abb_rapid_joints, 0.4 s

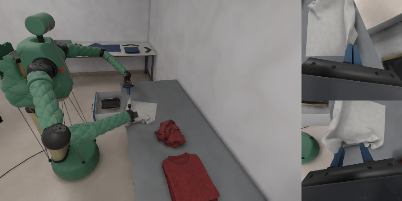R joints 70 70 -96 112 111 -33 101, 678 -296 920, 22 68 -70, 95 2 31, 44. L joints 66 51 -89 109 95 -45 99, 682 97 899, 0 -64 -77, -78 48 -40, 2. Torso joints 783. Base. Camera 568 -1282 1814, 21 79 -58, 97 -22 5
T_ROB_R: MoveAbsJ [70.2,70.4,-96.5,112.0,110.5,-32.6,101.5], vmax, fine, tool0;
T_ROB_R: g_MoveTo 44.2;
T_ROB_L: MoveAbsJ [65.6,50.9,-89.5,109.5,95.1,-44.8,99.0], vmax, fine, tool0;
T_ROB_L: g_MoveTo 1.8;
Set_torso [782.7];
Set_base [0.0,0.0,0.0];

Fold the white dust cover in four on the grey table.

T_ROB_R: MoveAbsJ [73.9,65.3,-97.2,109.6,104.3,-39.7,95.3], vmax, fine, tool0;
T_ROB_R: g_MoveTo 47.2;
T_ROB_L: MoveAbsJ [65.7,51.0,-89.5,109.6,94.9,-44.8,99.2], vmax, fine, tool0;
T_ROB_L: g_MoveTo 0.0;
